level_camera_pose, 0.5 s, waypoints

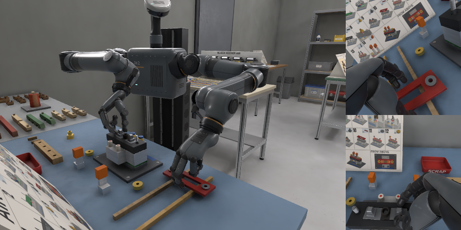R -177 266 677, 38 84 -38, -86 16 -49, 7, tips 16 30 124, 25 63 125, 6 44 75, -13 40 67. L 41 344 531, -6 100 4, 69 1 73, 58, tips 17 -9 124, 27 -84 125, 6 -84 125, -13 -41 60. Base. Camera 375, 0 30 95, 100 0 0
R456567419538584462414516451007t500500500i500500500m500500500r500500500 L510586383494600504569501573058t500500500i500500500m500500500r500500500 B500500500

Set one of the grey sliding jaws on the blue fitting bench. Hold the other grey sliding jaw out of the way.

Ri500499499m500500501 L510583383494600504569501573060t500501500i501499500m500499500r500501506 B500500499
